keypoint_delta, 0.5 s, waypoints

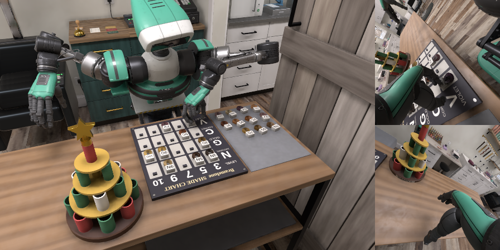R -439 480 710, 0 100 -1, -4 -1 -100, 96, tips 15 -12 123, 21 106 124, 4 106 125, -13 107 122, -28 104 102. L 33 597 853, 15 98 -14, 94 -10 33, 34, tips 15 -20 124, 22 -67 123, 6 -73 126, -10 -40 66, -21 -40 59. Base. Camera 1503, 0 60 80, 100 0 0

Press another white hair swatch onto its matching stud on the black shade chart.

R502500498500499500500499500 L506489498511496506499501502t500500500i503486504m500500500r500500499l500501501 B500500501
